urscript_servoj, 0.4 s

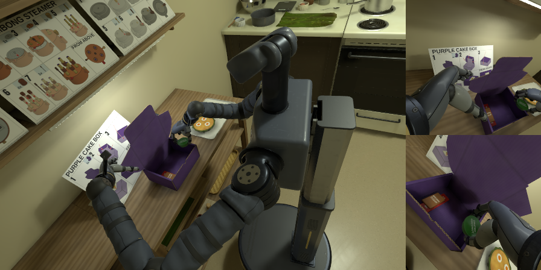R joints 33 24 -36 123 20 -100 39, 497 -109 126, 1 1 -100, 99 13 2, 46, tips 15 15 124, 24 76 126, 7 76 126, -10 42 56, -22 42 50. L joints 72 57 -64 95 104 -48 35, 595 165 281, -13 -73 -67, -98 17 0, 96, tips 15 12 123, 21 -106 124, 4 -106 125, -13 -107 122, -28 -104 102. Torso joints 738. Base. Camera -16 562 950, 36 -62 -70, -93 -31 -20
servoj([0.5692, 0.4126, -0.6319, 2.1463, 0.3451, -1.7535, 0.6797]) # right
rq_move(133) # right
set_thumb([0.015, 0.015, 0.124]) # right
set_index([0.024, 0.076, 0.126]) # right
set_middle([0.007, 0.076, 0.126]) # right
set_ring([-0.010, 0.042, 0.056]) # right
set_little([-0.022, 0.042, 0.050]) # right
servoj([1.2629, 0.9985, -1.1087, 1.6594, 1.8137, -0.8413, 0.6105]) # left
rq_move(0) # left
set_thumb([0.015, 0.012, 0.123]) # left
set_index([0.021, -0.106, 0.124]) # left
set_middle([0.004, -0.106, 0.125]) # left
set_ring([-0.013, -0.107, 0.122]) # left
set_little([-0.028, -0.104, 0.102]) # left
set_torso([0.738])
set_base([0.000, 0.000, 0.0000])

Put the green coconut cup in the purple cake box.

servoj([0.7953, 0.1314, -0.9202, 1.8456, 0.1575, -1.8710, 1.0376]) # right
rq_move(173) # right
set_thumb([0.017, 0.026, 0.123]) # right
set_index([0.023, 0.071, 0.125]) # right
set_middle([0.007, 0.069, 0.124]) # right
set_ring([-0.010, 0.043, 0.056]) # right
set_little([-0.021, 0.041, 0.051]) # right
servoj([1.2637, 0.9976, -1.1085, 1.6589, 1.8141, -0.8420, 0.6112]) # left
set_base([0.000, 0.000, 0.0005])
